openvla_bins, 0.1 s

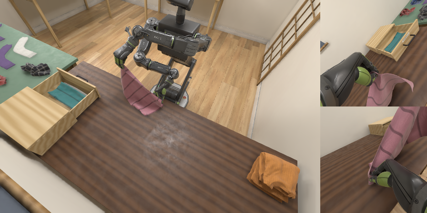R 9 -33 1016, 5 99 11, -99 6 -9, 0, tips 16 46 125, 22 54 127, 4 47 125, -12 47 122, -28 49 110. L -245 -258 882, -20 63 75, 79 -35 50, 0, tips 14 -40 121, 21 -47 124, 4 -45 125, -13 -46 122, -27 -48 109. Base. Camera 886, 5 -56 -83

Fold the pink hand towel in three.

124 128 133 128 128 129 0 128 128 128 128 128 128 128 128 128 128 128 128 128 128 128 128 128 128 128 128 128 0 128 128 128 128 128 128 128 128 128 128 128 128 128 128 128 128 128 128
